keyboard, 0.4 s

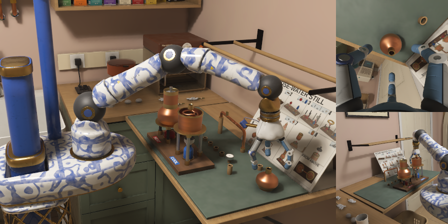R 347 596 1046, 13 99 -1, 92 -12 38, 97, tips 0 -56 146, 49 28 147, -49 28 146. Base. Camera 708, 1 38 92, 100 -3 0

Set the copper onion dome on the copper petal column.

> a1 f6 x4 thumb 0 3 0 index -2 -1 0 middle 3 -1 0
